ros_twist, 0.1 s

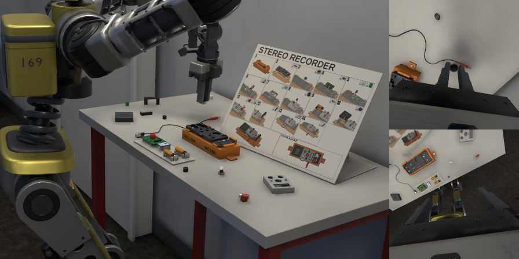R 308 -147 326, 0 0 -100, 0 -100 0, 110. L 474 261 78, -3 6 -100, 84 54 0, 20. Base. Camera -181 -1461 615, 32 89 -33, 94 -33 4

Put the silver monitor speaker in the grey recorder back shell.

right_twist: {linear: {x: 0.000, y: 0.000, z: 0.000}, angular: {x: 0.00, y: 0.00, z: 0.00}}
right_gripper: {position: 0.110}
left_twist: {linear: {x: -0.156, y: -0.182, z: 0.020}, angular: {x: -0.01, y: 0.05, z: 0.69}}
left_gripper: {position: 0.010}
cmd_vel: {linear: {x: 0.000, y: 0.000}, angular: {z: 0.00}}
